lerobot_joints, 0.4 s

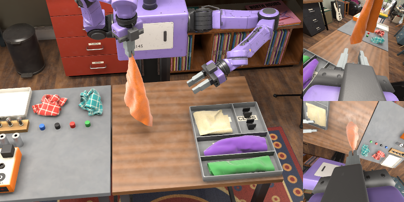R joints 154 5 41 56 31 -136 51, 475 -100 402, 0 0 -100, 51 -86 0, 2. L joints 119 80 66 124 -25 -40 -42, 460 137 198, 32 -88 -36, -94 -34 0, 34. Torso joints 617. Base. Camera 1461 -80 1177, -69 4 -72, 8 100 -2
{"right_j1.pos": 154.4, "right_j2.pos": 4.8, "right_j3.pos": 40.6, "right_j4.pos": 55.7, "right_j5.pos": 30.8, "right_j6.pos": -135.7, "right_j7.pos": 51.2, "right_grip.pos": 2, "left_j1.pos": 119.1, "left_j2.pos": 80.3, "left_j3.pos": 65.7, "left_j4.pos": 124.4, "left_j5.pos": -24.8, "left_j6.pos": -40.2, "left_j7.pos": -42.3, "left_grip.pos": 36, "t1.pos": 616.8, "forward.pos": 0.0, "left.pos": 0.0, "turn_left.pos": 0.0}

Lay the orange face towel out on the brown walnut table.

{"right_j1.pos": 156.7, "right_j2.pos": 2.4, "right_j3.pos": 35.0, "right_j4.pos": 56.1, "right_j5.pos": 34.3, "right_j6.pos": -133.6, "right_j7.pos": 64.7, "right_grip.pos": 3, "left_j1.pos": 118.3, "left_j2.pos": 79.4, "left_j3.pos": 65.6, "left_j4.pos": 125.2, "left_j5.pos": -24.2, "left_j6.pos": -38.2, "left_j7.pos": -44.0, "left_grip.pos": 36, "t1.pos": 616.8, "forward.pos": 0.1, "left.pos": 0.0, "turn_left.pos": 0.0}
